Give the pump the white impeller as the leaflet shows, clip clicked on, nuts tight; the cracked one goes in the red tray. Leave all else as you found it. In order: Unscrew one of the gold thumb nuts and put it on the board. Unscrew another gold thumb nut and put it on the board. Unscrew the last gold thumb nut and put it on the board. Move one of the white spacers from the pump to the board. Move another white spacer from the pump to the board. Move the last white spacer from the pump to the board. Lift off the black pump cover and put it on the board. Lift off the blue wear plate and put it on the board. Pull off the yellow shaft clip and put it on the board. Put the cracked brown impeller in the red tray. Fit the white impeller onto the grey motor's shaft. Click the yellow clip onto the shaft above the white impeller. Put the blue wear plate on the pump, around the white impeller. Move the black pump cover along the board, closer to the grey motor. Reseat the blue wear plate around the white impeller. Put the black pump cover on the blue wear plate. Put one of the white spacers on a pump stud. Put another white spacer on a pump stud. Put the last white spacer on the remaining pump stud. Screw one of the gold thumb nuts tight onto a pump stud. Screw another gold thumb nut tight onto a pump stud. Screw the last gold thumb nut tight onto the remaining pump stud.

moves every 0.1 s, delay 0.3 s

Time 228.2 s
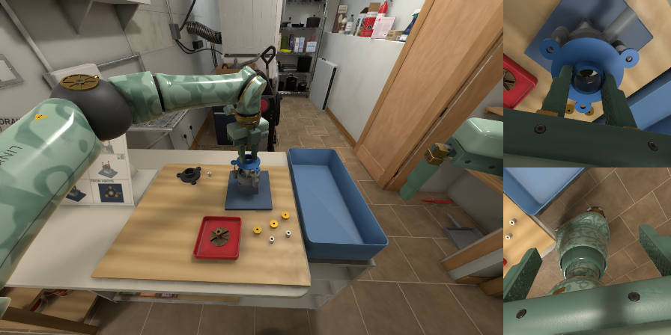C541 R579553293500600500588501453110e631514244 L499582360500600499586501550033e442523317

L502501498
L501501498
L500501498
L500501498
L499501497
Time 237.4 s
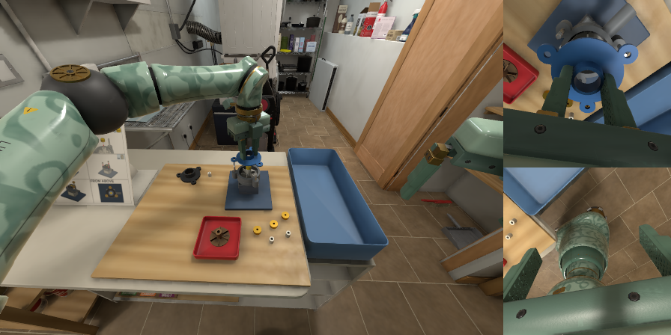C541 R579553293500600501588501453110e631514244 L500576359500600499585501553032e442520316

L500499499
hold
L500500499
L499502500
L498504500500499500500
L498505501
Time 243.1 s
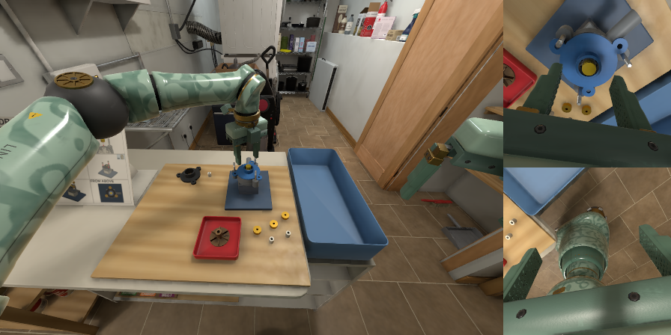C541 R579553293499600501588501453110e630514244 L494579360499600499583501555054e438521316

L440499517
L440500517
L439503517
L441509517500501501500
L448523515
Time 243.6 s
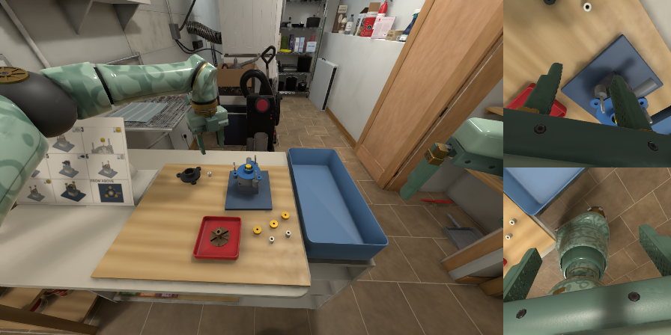C541 R579553293499600501588501453110e631514244 L463578370500600499584500554054e419520313

L458535511
L474542507
L488541503
L496534500500501500500
L499525500
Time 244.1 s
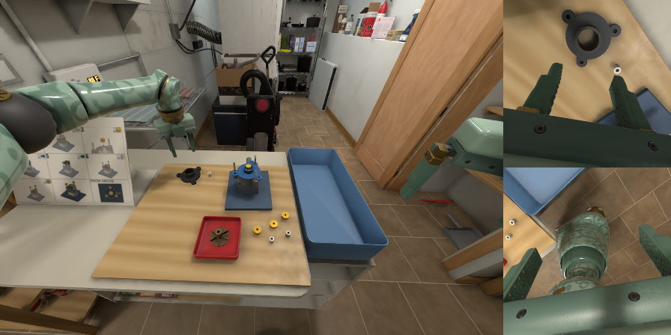C541 R579553293500600501588501453110e631514244 L439591377500600499584500554054e411529311

L501516500
L501509499
hold
hold
L500499500
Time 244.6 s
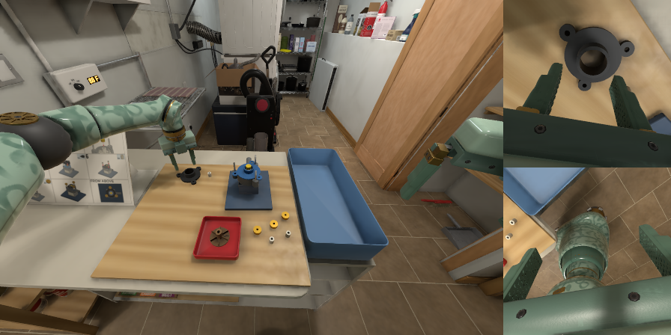C541 R579553293500600500588501453110e631514244 L438604377500600499585501553054e411535312

hold
L500502500
L501509501
L502517502501501500500
L502522503
L501520503
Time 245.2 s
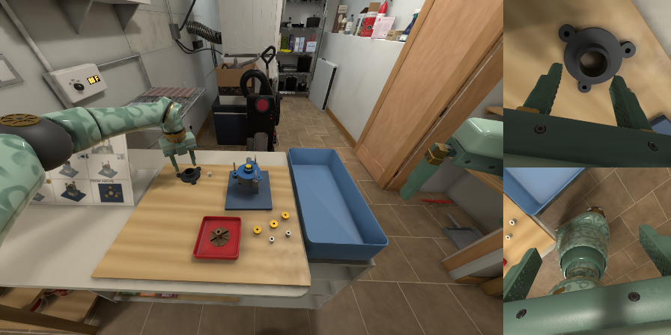C541 R579553293500600501588501453110e631514244 L438606378500600499585501553054e412536313

L501515502
L501509501
hold
L500500500
L500499500500500500485
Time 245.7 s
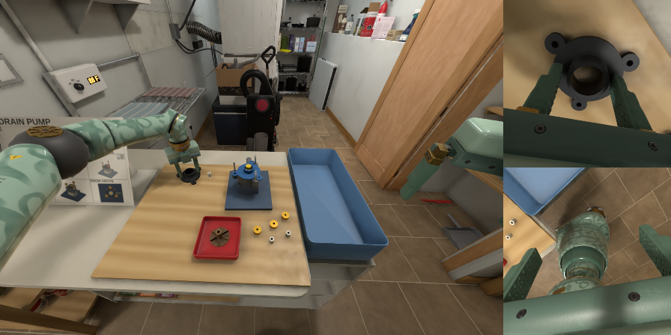C541 R579553293500600500588501453110e631514244 L439615379500600500585500552054e415542314

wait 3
L500500499500500500495
hold
L500501499
hold
hold
L500492499
L500481500
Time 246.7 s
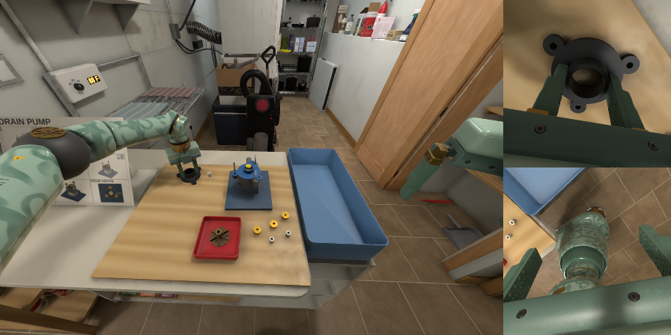C541 R579553293500600501588501453110e631514244 L439615379500600500585500552043e415542314

L499465500
L500453500
L501443500
L504439498
L516441495
L530449491
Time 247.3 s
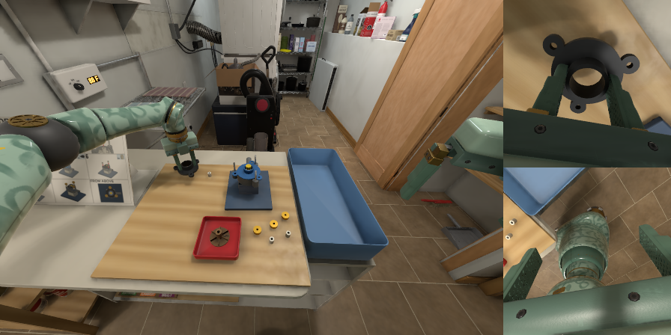C541 R579553293500600500588501453110e631514244 L439599379500600500585500552043e413532313

L544465486
L554480483
L559492481
L561497480
L561500480
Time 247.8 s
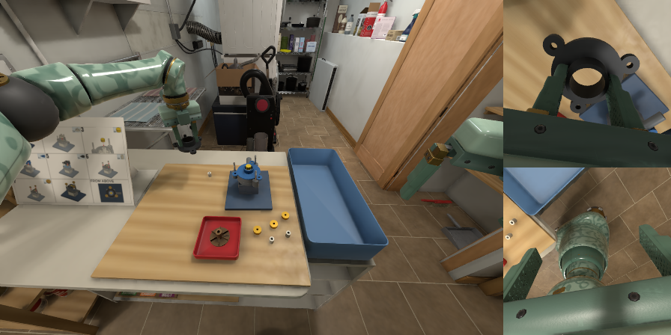C541 R579553293500600500588501453110e631514244 L453574375500600500585501552043e419519313

L559499481
L553499483500500499500
L545499485
L535500488
L526500491
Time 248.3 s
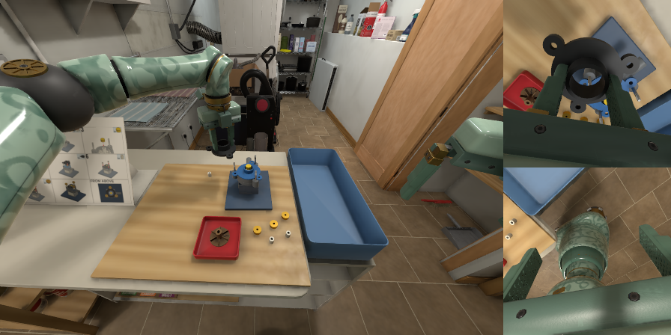C541 R579553293500600500588500453110e631514244 L482573366499600499585501552043e432518315

L517499494
L510499496
L504499498
hold
hold
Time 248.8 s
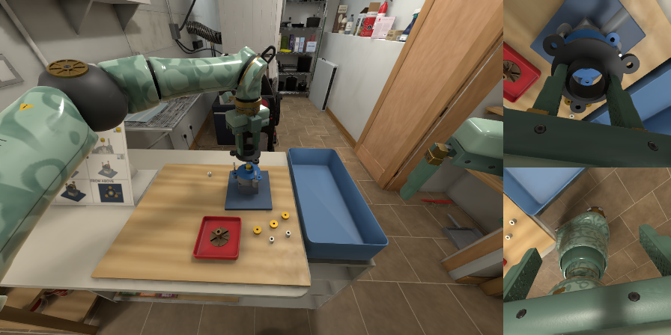C541 R579553293500600500588501453110e631514244 L499573360500600499585501552043e443519316

L490499499
L479499497
L463499496
L450499494
L441499493
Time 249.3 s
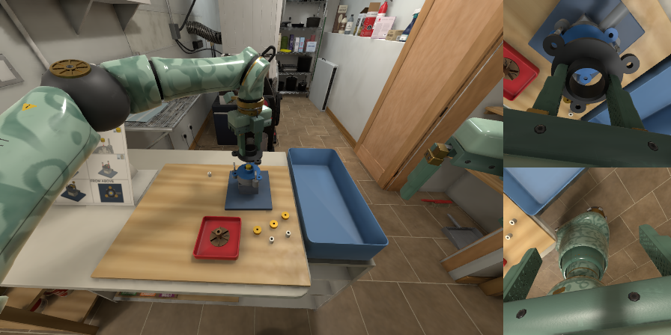C541 R579553293500600500588501453110e631514244 L499573360500600499585501552043e442518316

L437500492
L435505492
L438512493
L450529494
L466547495
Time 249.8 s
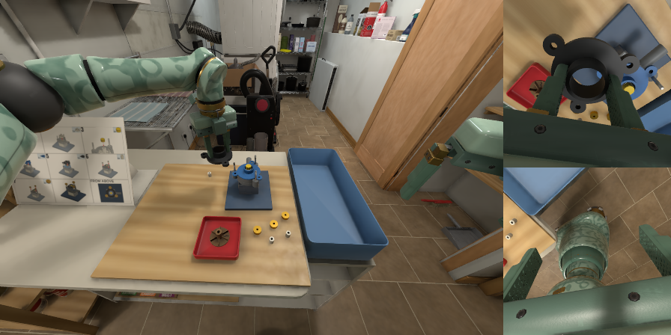C541 R579553293499600500588501453110e631514244 L470574356500600500585500552043e412518309

L482558497
L494559498e497526503
L499551499
L501540499
L500529499
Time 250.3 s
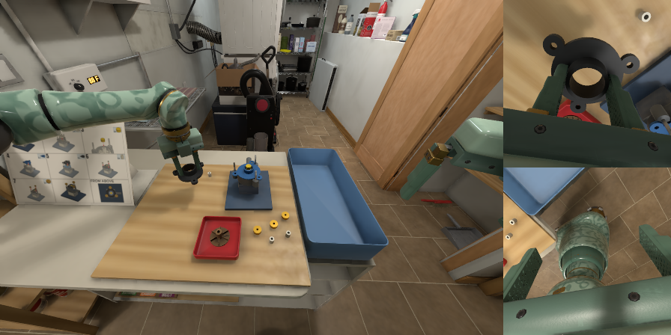C541 R579553293500600500588501452110e631514244 L451595354500600499585501552043e400530306

L500522499
L500516500
L500510500
L500504499
L500502499
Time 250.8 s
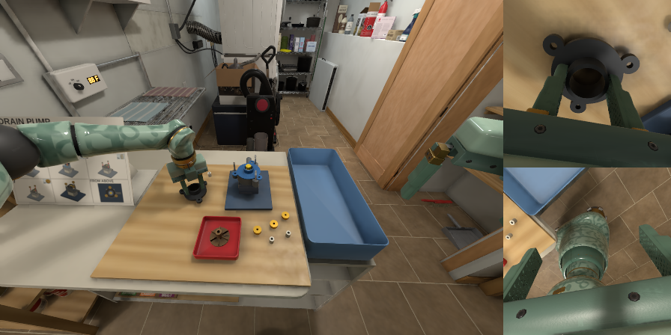C541 R579552293500600501588501452110e631514244 L451612354500600499585501552043e401537307

hold
hold
L500500500
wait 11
L500500500500500500511
hold
hold
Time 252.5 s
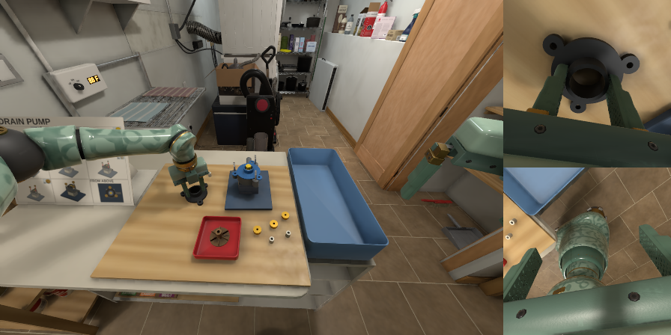C541 R579552293500600500588501453110e631514244 L451615354500600500585500552043e401538307

L500499499
L500498499
L500491499
L500482500
L500467500500499500500
L501453500500497500500
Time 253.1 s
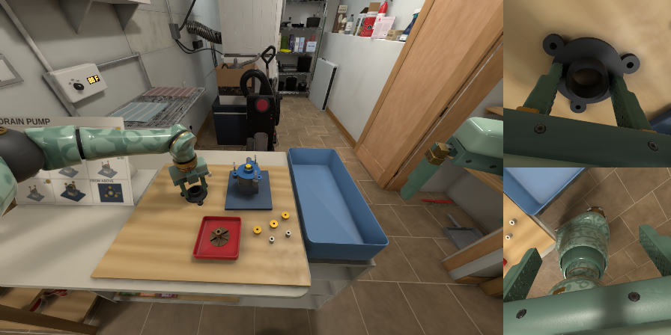C541 R579552293500600500588501453110e631514244 L451615354500600500585501552054e401538307

L507444500500495500500
L516442501500493500500
L533451503500492500500
L549465505499491500491
L560482506499492500500
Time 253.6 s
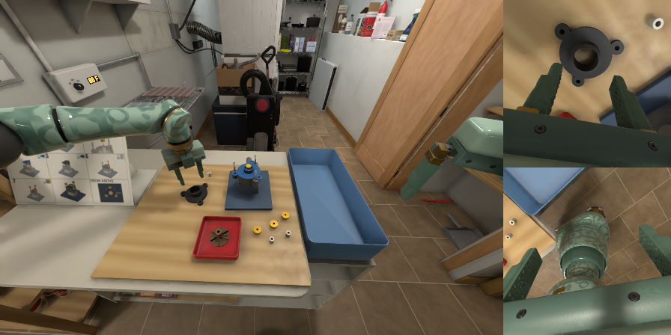C541 R579552293500600500588501453110e631514244 L452595354500600500583500556054e400529306

L564493506500492500500
L559499505501493500500
L553500505501494500500
L542501504500495499500
L531501502500496499500
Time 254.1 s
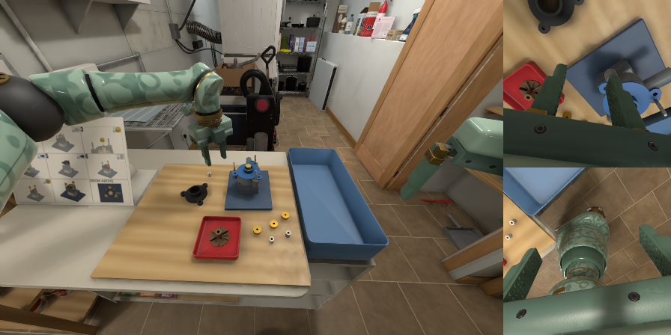C541 R579552293500600500588500453110e631514244 L477580357500600499574501568045e420521313

L519500502
L512500501501499500500
L506500500501499500500
hold
hold
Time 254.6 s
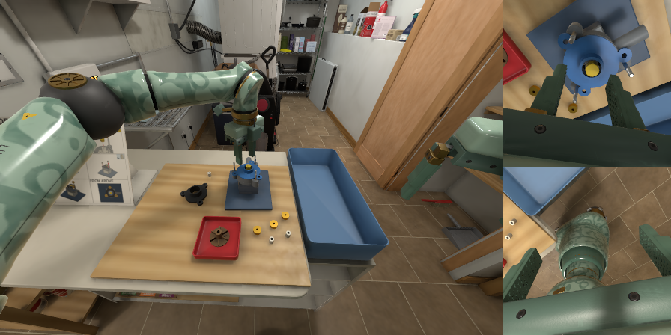C541 R579552293500600500588501453110e631514244 L498580359500600499568501573045e441523317

hold
L500509500
L500518499
L500524499
L499523500
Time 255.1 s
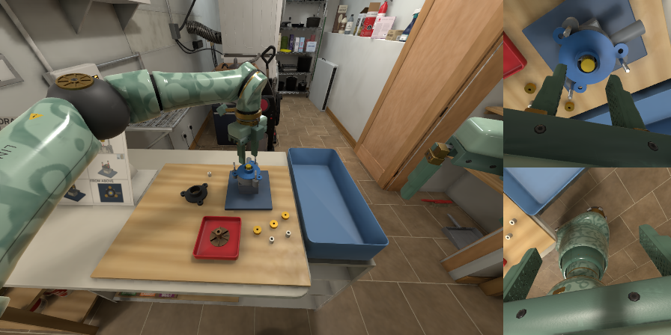C541 R579552293500600500588501453110e631514244 L499580359500600500567501574045e441523317

L499518499
L500511499
hold
L500501500
L500500500500500500484
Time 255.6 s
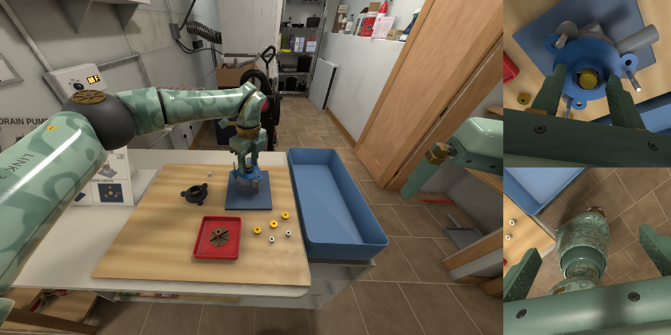C541 R579552293500600500588501453110e631514244 L499591359499600500567501574045e441529318

hold
hold
hold
L499498499
L499494499500500499495
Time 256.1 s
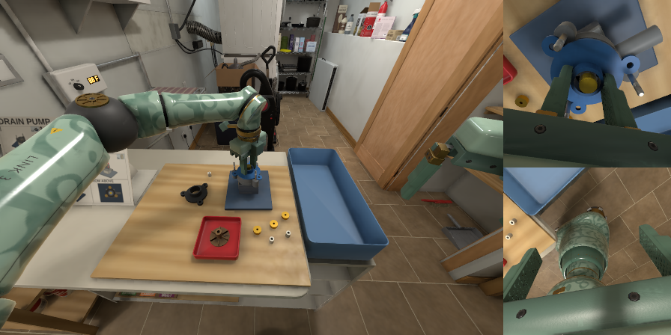C541 R579552293500600500588501453110e631514244 L499592359499600500567501574033e441530318

L500488499
L500482499
L500479500
L500478500
L500478500500502501500
L500481499500507501500
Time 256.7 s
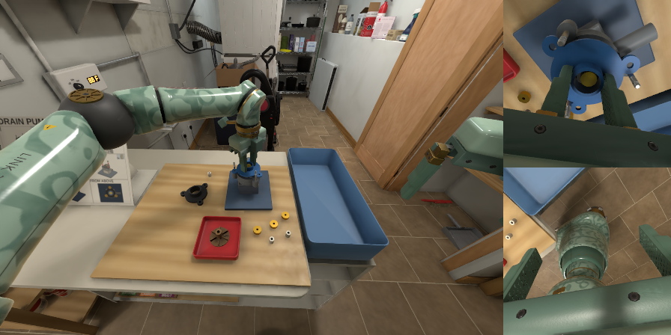C541 R579552293500600500588501453110e631514244 L499587359500600500567500574033e440526317

L501485498500513500500
L502488497500516500500
L502489498500516500500
L501491499500512500500
L501494499500508500500
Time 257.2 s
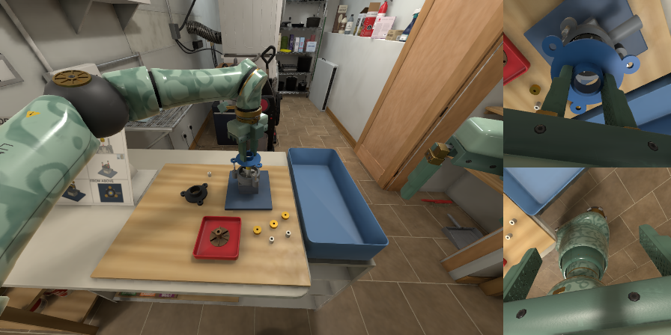C541 R579552293500600500588501453110e631514244 L499578359500600500574500567033e441521316

hold
hold
hold
L498504501
L496509502
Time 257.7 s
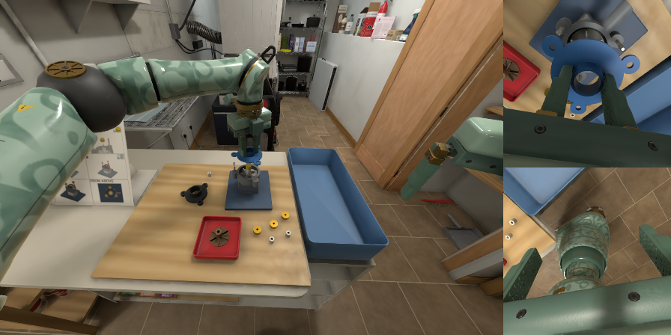C541 R579552293500600500588501453110e631514244 L500574358500600500586500551033e442519316

L497513502
L498513501
L499511500
L500507500
hold
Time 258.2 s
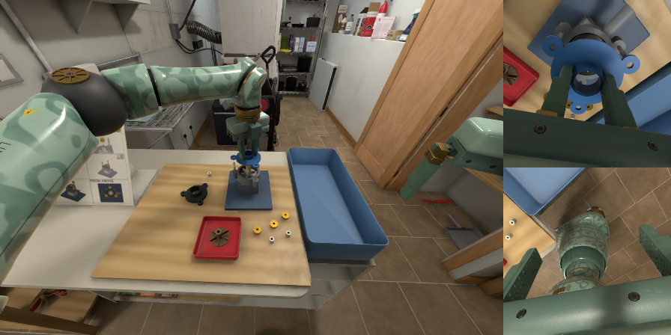C541 R579552293500600500588501453110e631514244 L499579359500600500586500552033e441522316

hold
hold
L500501499
L500503499
L500505499
L500505499
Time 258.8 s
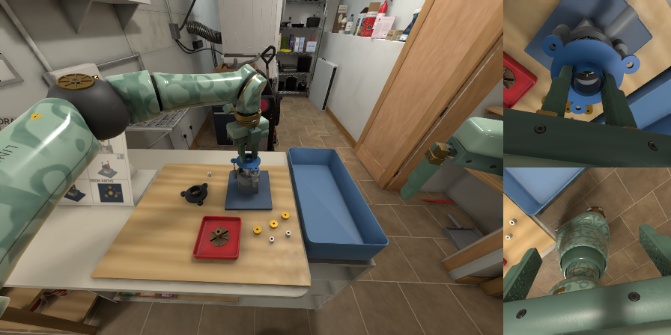C541 R579552293500600500588501453110e631514244 L499581359500600500586500552033e441523317

L500505499
L499505499
L499505499
L500505499
L500505499
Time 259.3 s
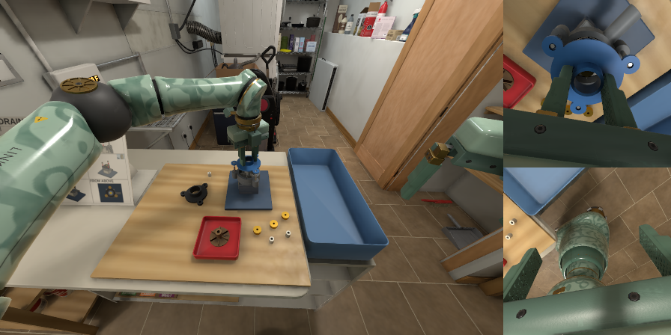C541 R579552293500600500588501453110e631514244 L499584359500600500586500552033e441525317

L500505499
L500506499
L500506499
L500505499
L500505499
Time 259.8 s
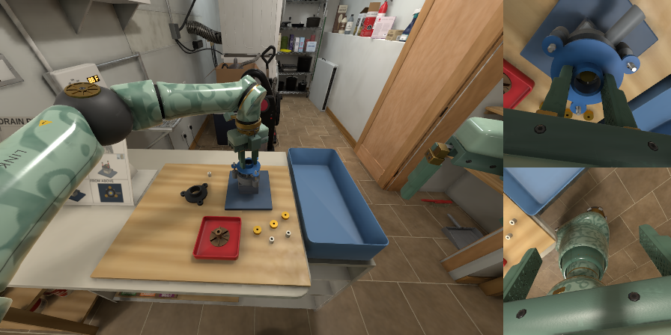C541 R579552293500600500588501453110e631514244 L499587359500600500586500552033e441526317

L500505499
L500505499
L500505499
L500505499
L500504499
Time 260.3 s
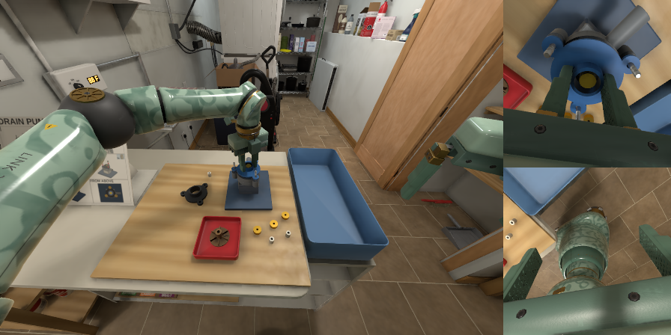C541 R579552293500600500588501453110e631514244 L499590359500600500586500552033e441528318

L500502499
hold
hold
L500499500
hold
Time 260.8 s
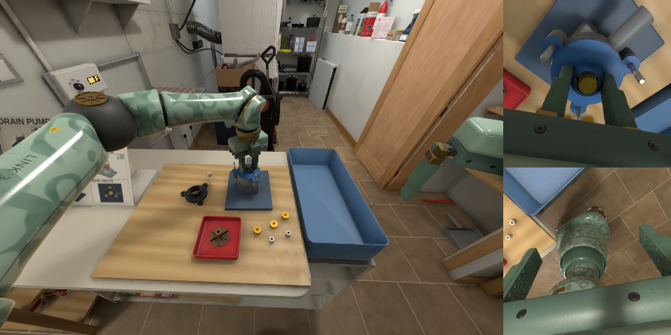C541 R579552293500600500588501453110e631514244 L499592359500600500586500552033e441529318

hold
hold
L500500499500500500512
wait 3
L499496500
L499489499500501500500
L500480499
L500471499
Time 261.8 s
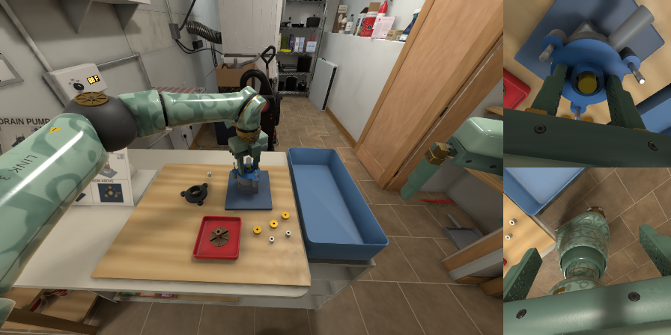C541 R579552293500600500588501453110e631514244 L499592359500600500586500552045e441529318

L493467499500500500509
L473474497
L453485495
L442494493
L438499492
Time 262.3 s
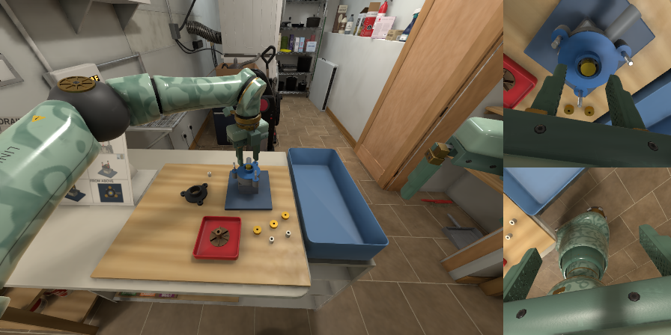C541 R579552293500600500588501453110e631514244 L497579359500600500586500551054e436521316

L438503492
L441510492
L447524493
L457537494499499501500
L474542496
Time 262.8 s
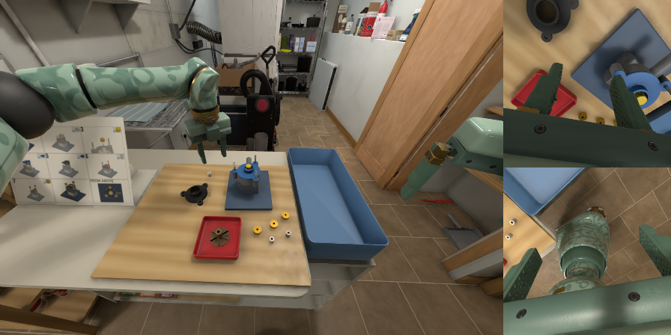C541 R579552293499600500588501453110e631514244 L466578355500600500586499551054e408521309

L488540498
L496533499
L499524499
L500515499
L500509499
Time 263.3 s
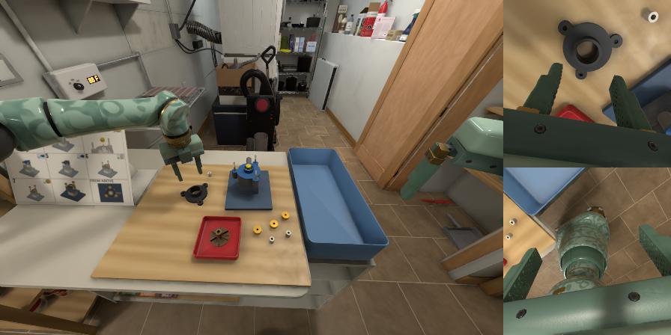C541 R579552293500600500588501452110e631514244 L451597353500600499586501552054e399531305

hold
hold
hold
L501508500
L501517500
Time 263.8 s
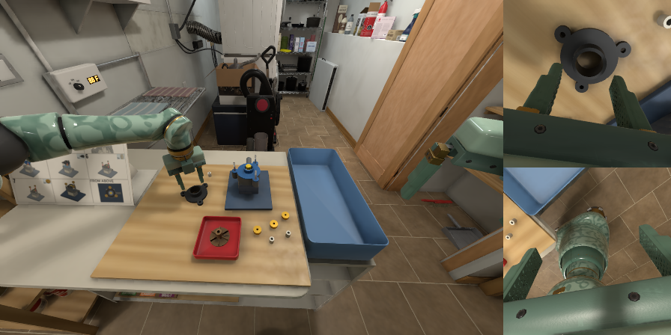C541 R579552293500600500588501453110e631514244 L451603353500600500586501552054e399533306

L500522500500501500500
L500521501
L500516501
L500511500
hold
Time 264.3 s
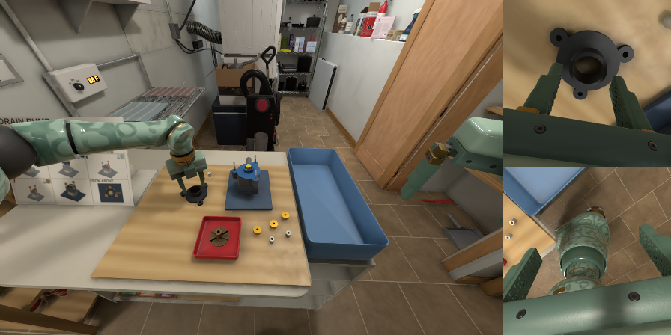C541 R579552293500600500588501453110e631514244 L451611354500600499586501551054e400537307

hold
hold
L500500500500500500485
hold
hold
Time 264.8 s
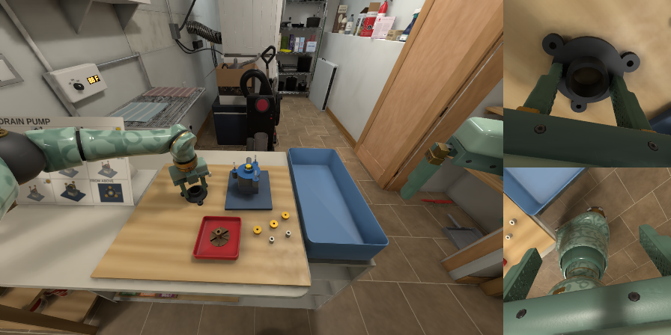C541 R579552293500600500588501453110e631514244 L451615354500600500586501551054e401539307

hold
L500500499500500500495
L500501499
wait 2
L500493500
L500482500
L500466500
L500453499
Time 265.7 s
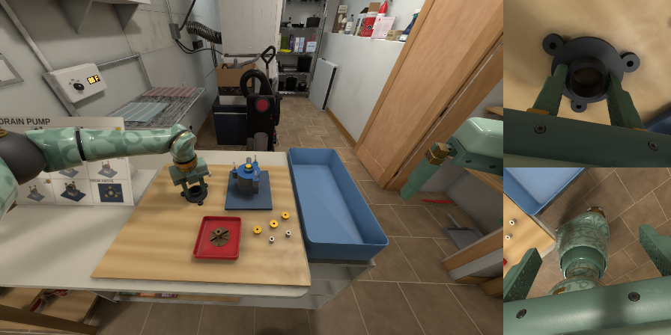C541 R579552293500600500588501453110e631514244 L451614354499600499586501551043e401539307

L501444500
L504441500
L515442501e512468501
L528448503500500500500
L543463504
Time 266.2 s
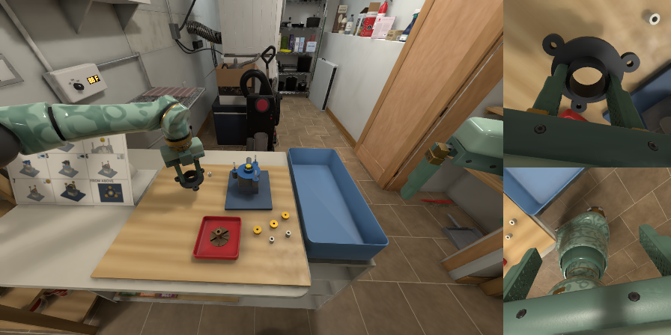C541 R579552293500600500588501453110e631514244 L451593354500600500586500551043e399530305

L555479505
L561490506
L560497505
L554499504
L546500503
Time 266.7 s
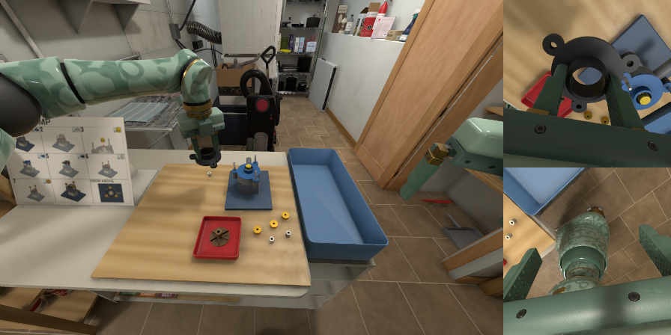C541 R579553293500600500588500453110e631514244 L475573356499600499586501551043e419517312

L536500503
L526500502
L517500501
L510499501
L505499500
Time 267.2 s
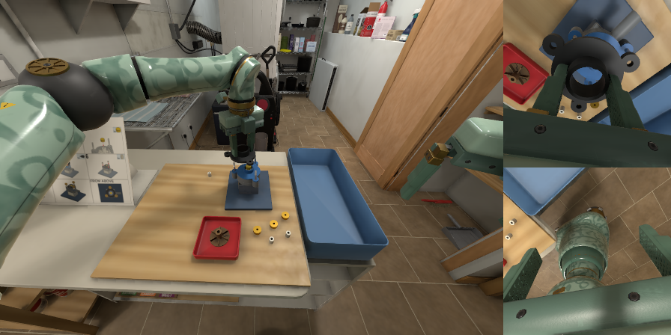C541 R579553293500600500588501453110e631514244 L496573358499600499586501551043e437518315

hold
hold
L499499500
L499500500
L499502500
L498504500
